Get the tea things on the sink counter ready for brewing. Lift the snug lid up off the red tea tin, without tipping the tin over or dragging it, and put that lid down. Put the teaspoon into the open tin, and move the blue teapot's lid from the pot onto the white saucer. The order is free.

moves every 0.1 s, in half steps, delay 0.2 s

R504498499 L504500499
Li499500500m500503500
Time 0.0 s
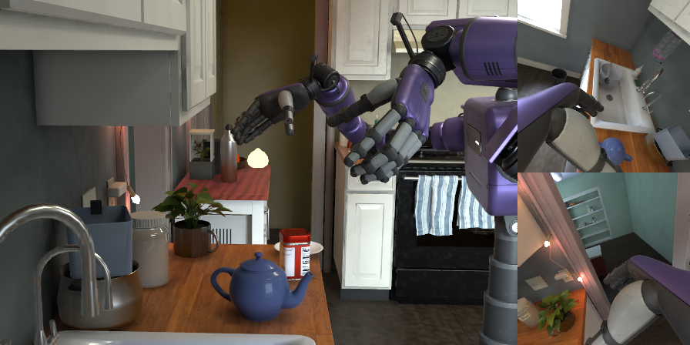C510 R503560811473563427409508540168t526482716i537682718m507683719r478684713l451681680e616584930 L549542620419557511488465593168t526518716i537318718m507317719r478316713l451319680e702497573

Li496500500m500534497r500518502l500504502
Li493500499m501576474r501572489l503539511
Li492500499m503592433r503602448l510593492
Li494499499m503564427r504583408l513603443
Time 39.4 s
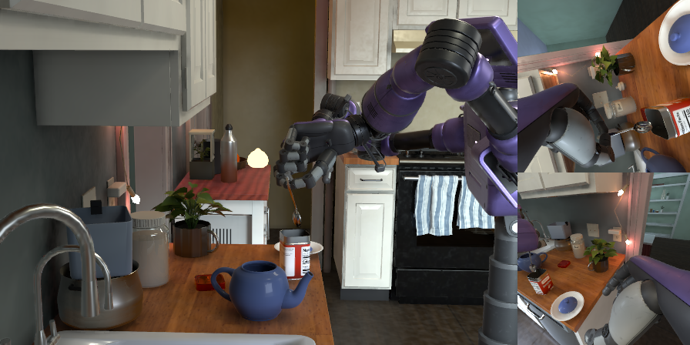C510 R541596788512579439402500481062t526521717i526643720m511576630r483570616l463568604e623588937 L520582683452547426584500446000t529432696i532408698m512421610r482425599l462426589e607493609

Lt501495498m499500499r500500499
Lt501497498i501504498m499500500
L503500501t501498499i501503499m500501503r500501502l501501502
L503510501m500501505r500502504l501502503
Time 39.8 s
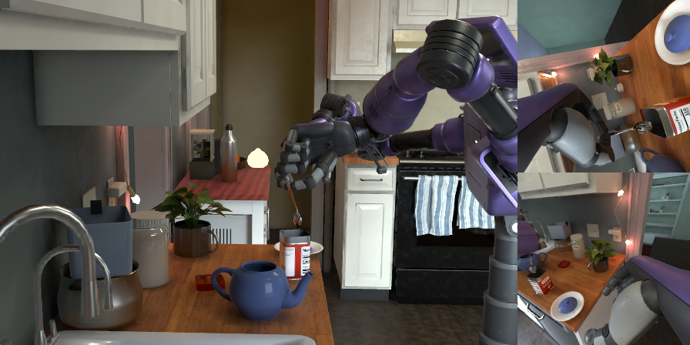C510 R541596788512579439402500481062t526521717i526643720m511576630r483570616l463568604e623588937 L521582682452548426584500445000t529432696i532408698m511421610r483425598l462427589e608493608

L502526499t500497499m500501505l501502504
L502550499r500501503e460528519
L502570499e449538523
L504582499t500496499i500504498r499500500e442544529
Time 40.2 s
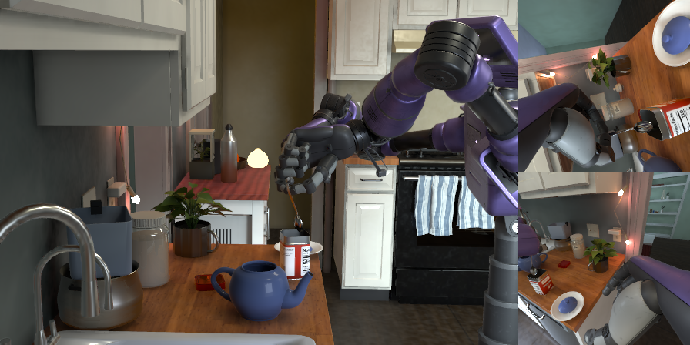C510 R541596788512579439402500481062t526521717i526643720m511576630r483570616l463568604e623588937 L521590683452548427584500446000t529432696i532408699m511423615r483427603l462429593e605495610

L504582501t500496498m500500498r499499498l501499499e442544529
L504574501t501495498i501505497m500499497r499499496l501499497e450542526
L504560501i501506497m500499496r500499496l500499497e457536524
L504544499t501494498m500499497r500499497e468530518
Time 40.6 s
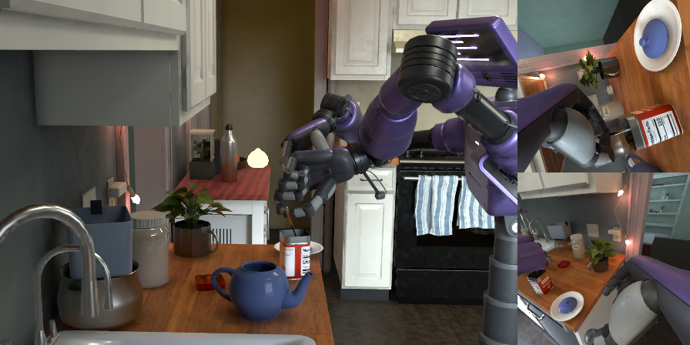C510 R541596788512579439402500482062t526521717i526643720m511576630r483570616l463568604e623588937 L520607682452548426584501446000t529432696i532408699m511422613r482426601l462428591e595503615

L503528501l500499499e476524511
L503514501t501497498i501502497m500501503r500501503l501501502
Lt500503499i499495499m500505508r501505506l502503507
Lt500507500i498490500m499502516r500502508l502504511
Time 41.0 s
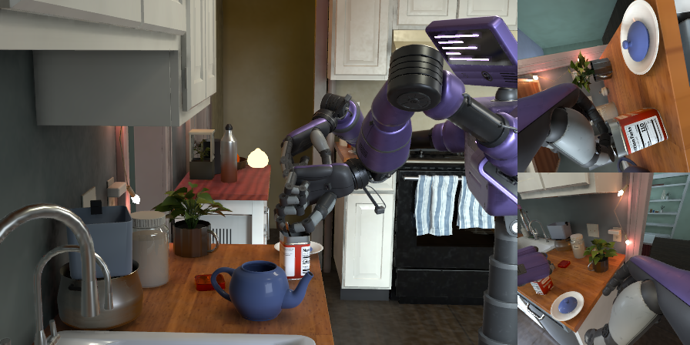C510 R541596788512579439402500481062t526521717i526643720m511576630r483570616l463568604e623588937 L520612682452547426584500446000t529431695i532407698m511423613r482427601l461428592e591506617

Lt500508501i498489501r500501506l501502506
Li499494500m500499508r500501504l500500503
Lm500499504r500500504l501500503
Lm500499503r500500504l501500503
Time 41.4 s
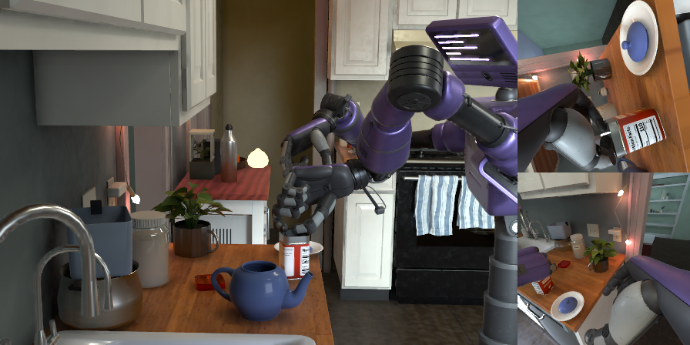C510 R541596788512579439402500481062t526521717i526643720m511576630r483570616l463568604e623588937 L521612682452548427584500446003t529439696i530396698m511425628r483430609l462431600e592506616

Lr500500504l501500503
Li501500500m499499501r500500504l500500502
Li501501500
hold
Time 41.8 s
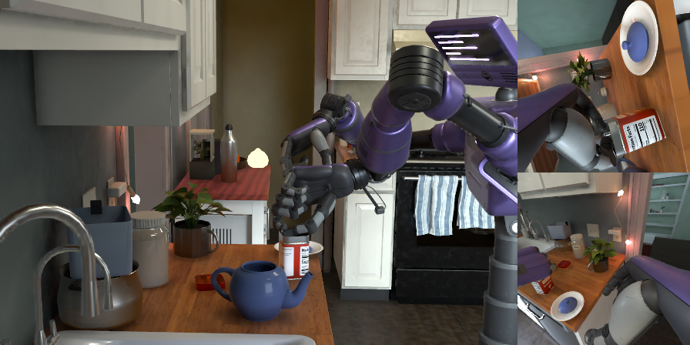C510 R541596788512579439402500481062t526521717i526643720m511576630r483570616l463568604e623588937 L521612682452548427584500446004t529440696i531395698m511424629r483430614l463431604e592506616

hold
L504486499
L504470501
L509442507e513480500
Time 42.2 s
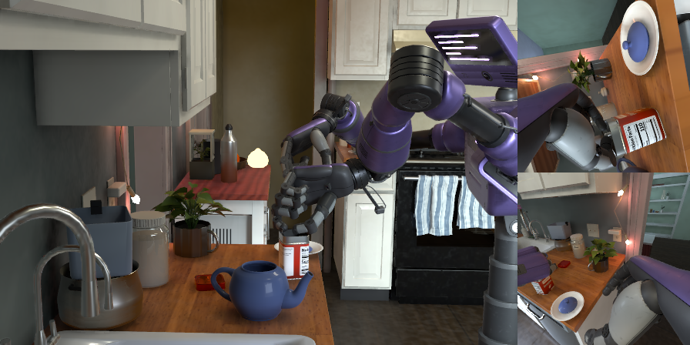C510 R541596788512579439402500481062t526521717i526643720m511576630r483570616l463568604e623588937 L521610682452548427584500445004t529440696i531396698m510424630r483429615l462431604e592506616

L516424515t500504500i500496500m499500501e518470502
L531414534t500513500i499488499e516458520
L543414548t499517505i497481509m499500500e506454540
L547418555t498517516i496478522e500454553
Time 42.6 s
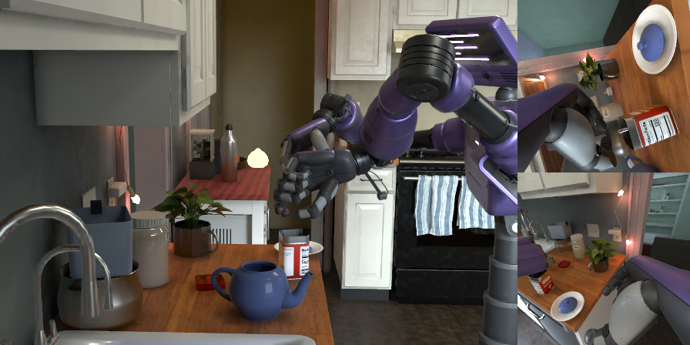C510 R541596788512579439402500481062t526521717i526643720m511576630r483570616l463568604e623588937 L525595687452549427583500445016t529448696i531387698m509424630r483429615l462431604e598498615

L544428552t497518521e488476545
L534448537t498510514e476508528
L520468520t499509506e474516518
L510488509t499502500
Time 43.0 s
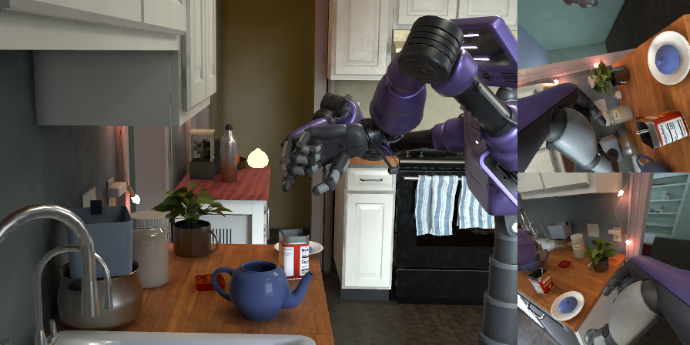C510 R541596788512579439402500481062t526521717i526643720m511576630r483570616l463568604e623588937 L533582697451549427583501445045t526467718i528367720m509424629r483429615l462431604e600491621

Lt501499499
Lt501497499i499502499m501500501
L502498499
Li499501500
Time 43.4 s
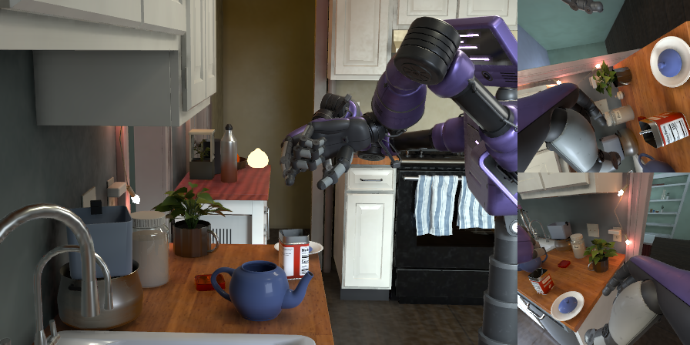C510 R541596788512579439402500481062t526521717i526643720m511576630r483570616l463568604e623588937 L533581697452548427584500445045t527468718i527369719m510424630r483429615l462431604e599491622

hold
hold
hold
hold
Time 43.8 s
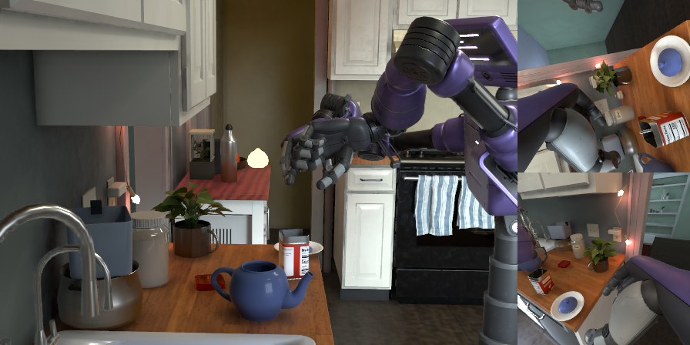C510 R541596788512579439402500481062t526521717i526643720m511576630r483570616l463568604e623588937 L533581697452548426584500446044t527467717i527368720m510424630r483429615l462431604e599491622

hold
hold
hold
hold
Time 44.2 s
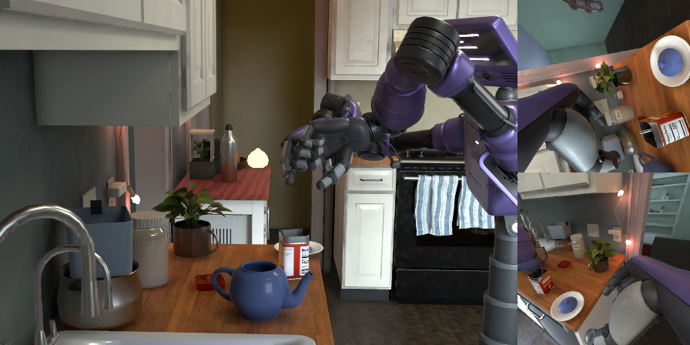C510 R541596788512579439402500481062t526521717i526643720m511576630r483570616l463568604e623588937 L533581697452548426584500446044t527467717i527368720m510424630r483429615l462431604e599491622

done
